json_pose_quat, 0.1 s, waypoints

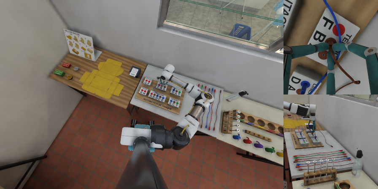R 577 -202 83, 0 0 -100, 95 -30 0, 6, tips 0 -11 199, 7 6 200, -7 5 199. Base. Camera 43 -3 1107, 36 3 -93, 8 -100 0
{"arm": {"position": [0.577, -0.202, 0.083], "rotation": [0.000, 0.807, 0.590, 0.000], "gripper": 0.006, "thumb": [0.000, -0.011, 0.199], "index": [0.007, 0.006, 0.200], "middle": [-0.007, 0.005, 0.199]}, "base": [0.000, 0.000, 0.000]}

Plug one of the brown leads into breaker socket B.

{"arm": {"position": [0.576, -0.202, 0.082], "rotation": [0.004, 0.808, 0.590, 0.005], "gripper": 0.010, "thumb": [0.000, -0.012, 0.199], "index": [0.009, 0.007, 0.200], "middle": [-0.009, 0.006, 0.199]}, "base": [0.000, 0.001, 0.000]}
